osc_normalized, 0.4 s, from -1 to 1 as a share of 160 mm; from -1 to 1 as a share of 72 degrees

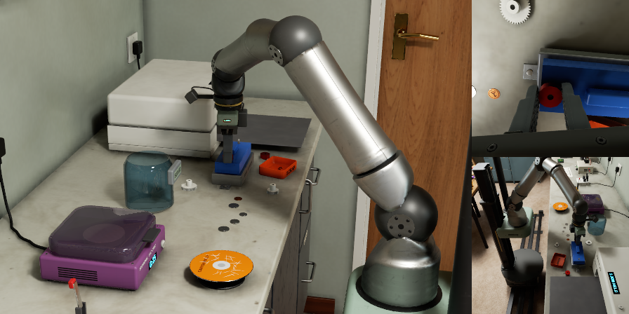R 457 -342 72, 0 0 -100, 18 -98 0, 24. Camera 77 1369 752, 19 -91 -36, -98 -21 1

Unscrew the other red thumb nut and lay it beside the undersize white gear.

[0.000, 0.002, 0.000, -0.002, 0.001, 0.650, 1.00]
